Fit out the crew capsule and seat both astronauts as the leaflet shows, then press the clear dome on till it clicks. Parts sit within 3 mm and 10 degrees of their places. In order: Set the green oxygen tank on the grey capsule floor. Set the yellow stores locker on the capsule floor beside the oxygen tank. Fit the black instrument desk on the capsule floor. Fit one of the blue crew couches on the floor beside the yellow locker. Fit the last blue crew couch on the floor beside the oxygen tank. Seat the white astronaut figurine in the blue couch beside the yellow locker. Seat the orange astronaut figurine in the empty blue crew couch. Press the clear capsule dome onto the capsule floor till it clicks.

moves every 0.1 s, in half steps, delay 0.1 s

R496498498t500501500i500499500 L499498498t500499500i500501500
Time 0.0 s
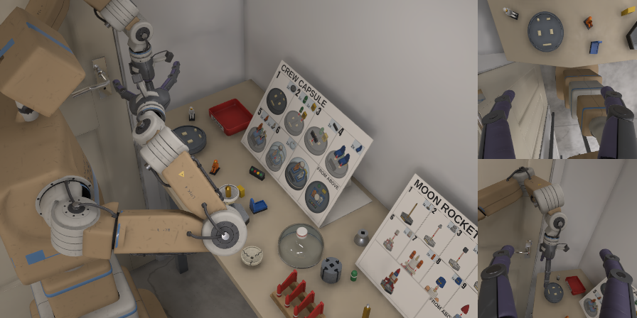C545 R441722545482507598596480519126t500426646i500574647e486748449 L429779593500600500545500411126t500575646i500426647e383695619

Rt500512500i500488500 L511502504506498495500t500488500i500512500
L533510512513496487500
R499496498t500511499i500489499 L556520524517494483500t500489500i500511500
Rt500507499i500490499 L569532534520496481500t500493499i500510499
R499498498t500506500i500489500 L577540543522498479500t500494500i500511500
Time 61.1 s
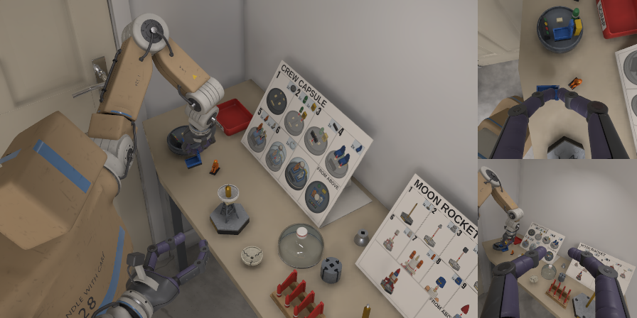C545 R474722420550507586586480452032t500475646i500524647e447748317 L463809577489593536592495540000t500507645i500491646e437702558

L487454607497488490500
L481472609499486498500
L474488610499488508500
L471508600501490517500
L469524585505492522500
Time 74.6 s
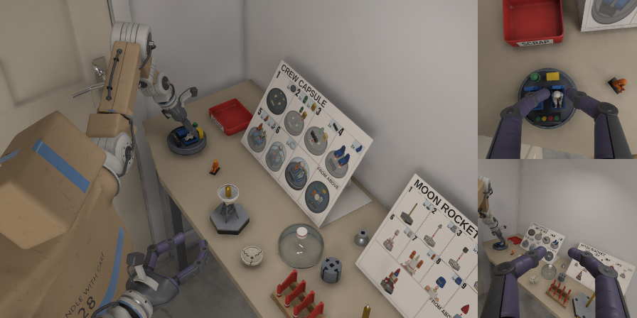C545 R474722420550507586586480452032t500475646i500524647e447748317 L456823610536591522549502413022t500519646i500481646e429711564

L499478498
L496474498
L499472498500498500500t500503500i500497500
L511466488500488500500
L525464474500476503500
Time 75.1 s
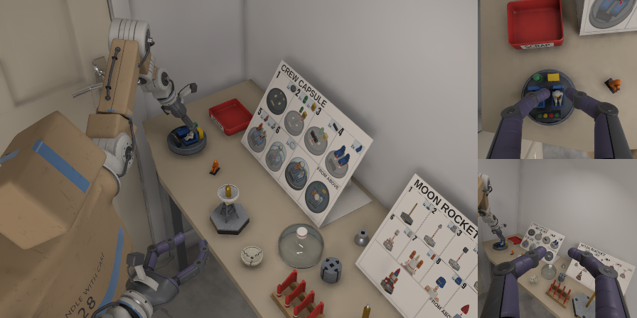C545 R474722420550507586586480452032t500475646i500524647e447748317 L456818610535591522550502413023t500520646i500481647e429708563

L540478454503466503500
L547496435503460503500
L544510422500458500500
L539518416500460497500
L531524425499464498500
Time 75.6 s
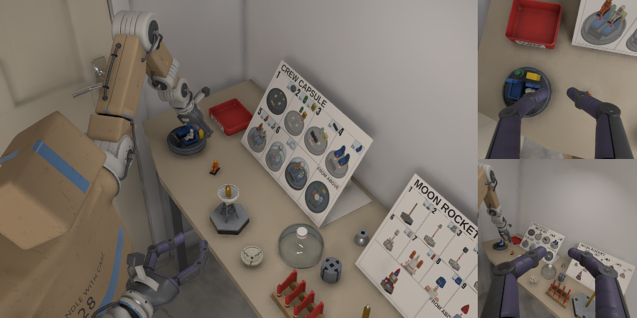C545 R474722420550507586585480452032t500475646i500524647e447748317 L465815599526591531571503430028t500522646i500478647e436699556

L525526436497470497500
L520530452496474495500
L514528470497480497500
L506518485499488498500
L501504494
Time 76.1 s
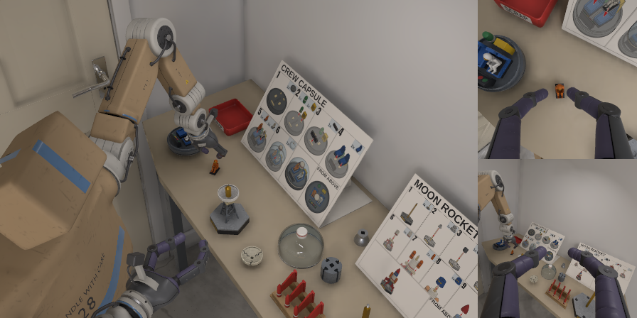C545 R474722420550507586586480452032t500475646i500524647e447748317 L473823582519591537589500455028t500522646i500478647e443705558

hold
hold
L501518504500502500500
L505536512
L503532510500502500500
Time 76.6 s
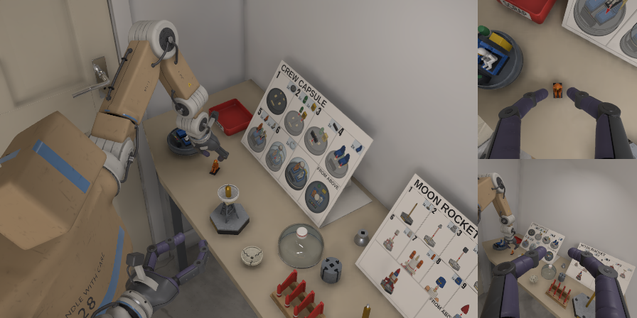C545 R474722420550507586586480452032t500475646i500524647e447748317 L474826582518591537590500456028t500522646i500478647e444707559

L501518507
L500508503
L498506501
hold
hold
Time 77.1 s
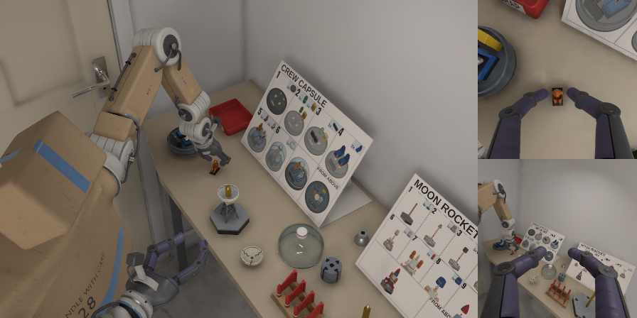C545 R474722420550507586586480452032t500475646i500524647e447748317 L475832584518591536589500455028t500522646i500478647e445714562

hold
Lt500495500i500505500
hold
Lt500495500i500505500
L499498498t500495500i500505500
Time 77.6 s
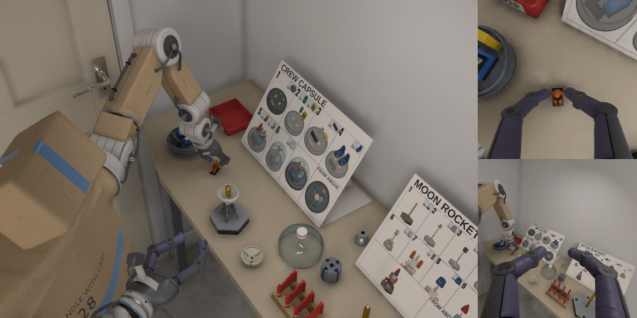C545 R474722420550507586586480452032t500475646i500524647e447748317 L475832584518591536589500455021t500519646i500481647e445714562

Lt500495500i500505500
Lt500495500i500505500
Lt500495500i500505500
Lt500495500i500506500
Lt500498499i500504498
Lt500496497i500508496
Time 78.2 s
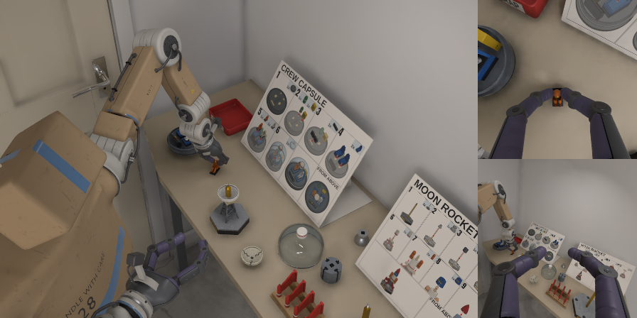C545 R474722420550507586586480452032t500475646i500524647e447748317 L475832584518591536589500455008t500512647i500487647e445714562

Lt500492496i500513494
Lt500491496i500513494
L496492498
L496484498
L499472498
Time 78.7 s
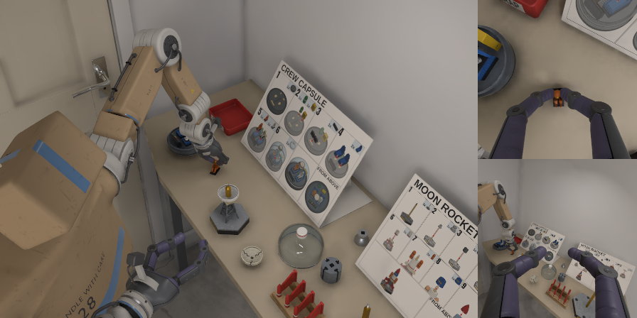C545 R474722420550507586586480452032t500475646i500524647e447748317 L475832584518591536589500455006t500511646i500489646e445714562

L499460498
L497454500
L496456498
L497466500
L497482500
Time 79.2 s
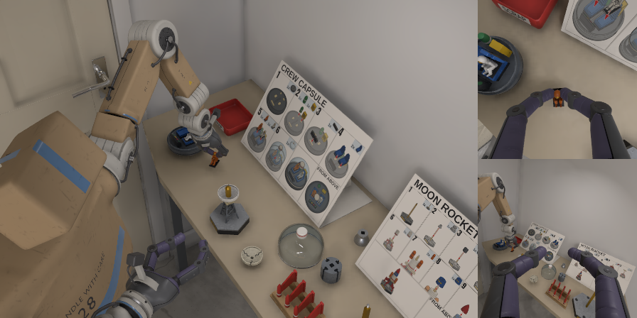C545 R474722420550507586586480452032t500475646i500524647e447748317 L475823584519591537589500455006t500511646i500489646e443705558

hold
hold
hold
L484472516501510502500
L470448533505520503500
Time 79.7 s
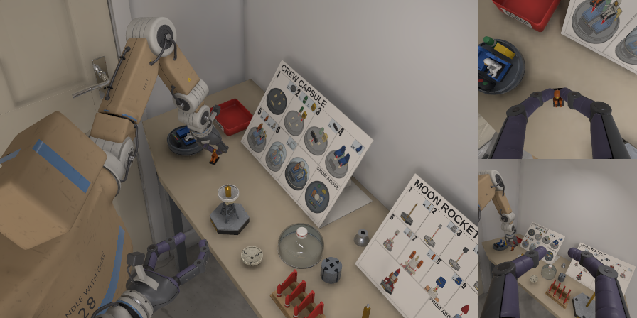C545 R474722420550507586586480452032t500475646i500524647e447748317 L475821585518591536589500454006t500511646i500489646e443703557

L455436553508526504500
L446440570509532505500
L441448585505540506500
L437460591499544506500
L436482589495544504500
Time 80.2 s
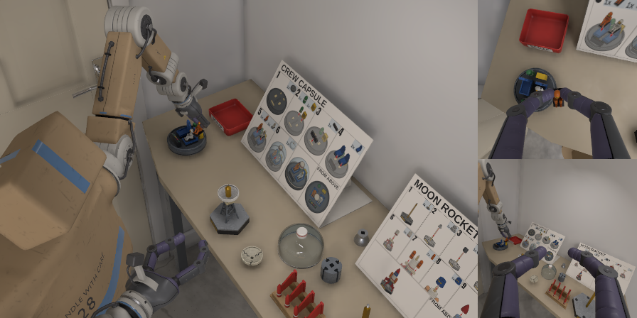C545 R474722420550507586586480452032t500475646i500524647e447748317 L462806603525590535571507430006t500511646i500489646e432694553

L437506578494538499500
L448524556495530497500
L462534536495524497500
L478546518499514498500
L491554505
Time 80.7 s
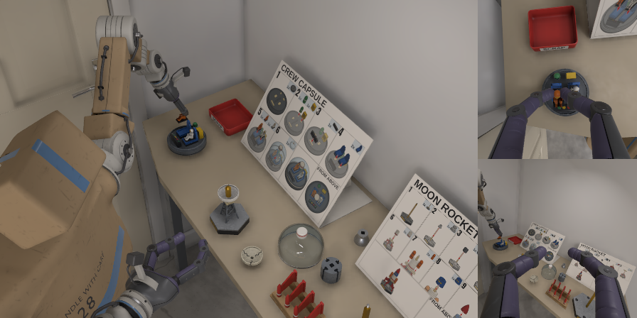C545 R474722420550507586586480452032t500475646i500524647e447748317 L449811619534592521548502412006t500511646i500489646e423705562

L499540498
L499522498
hold
hold
hold
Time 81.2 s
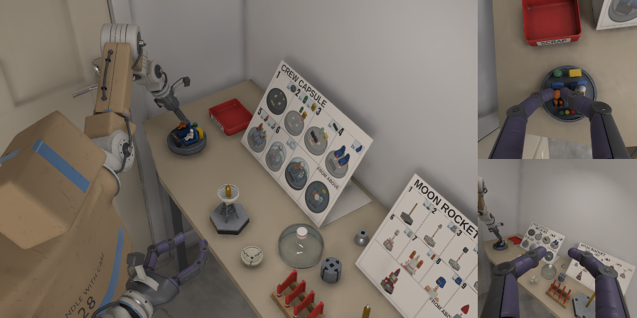C545 R474722420550507586586480452032t500475646i500524647e447748317 L449819619534591521547503412006t500511646i500489646e423713565

hold
L500506500
L501512502500498500500
L503510500
L500506500
L499504498
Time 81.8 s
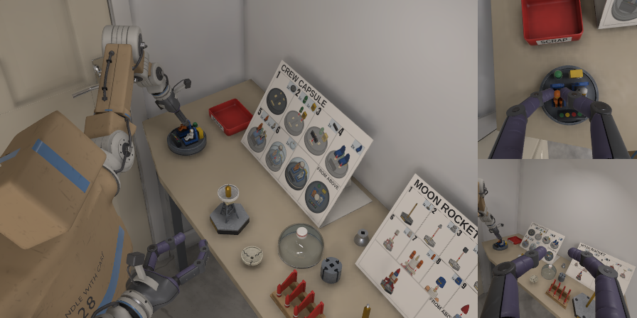C545 R474722420550507586586480452032t500475646i500524647e447748317 L450822619534591522548503412006t500511646i500489646e424715566

L499502498
L499502498
L497502500
L499504498
L499504498
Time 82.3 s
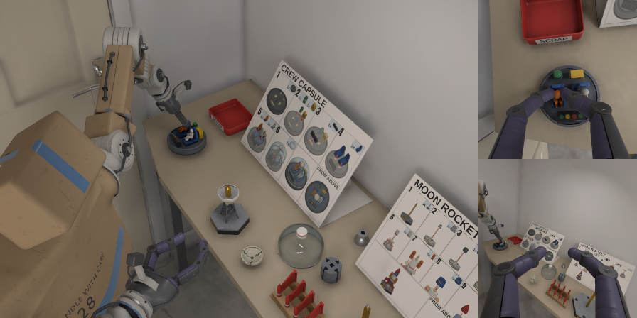C545 R474722420550507586586480452032t500475646i500524647e447748317 L450823619534591522548503412006t500511646i500489646e424716566

hold
hold
hold
hold
Lt500493497i500510497
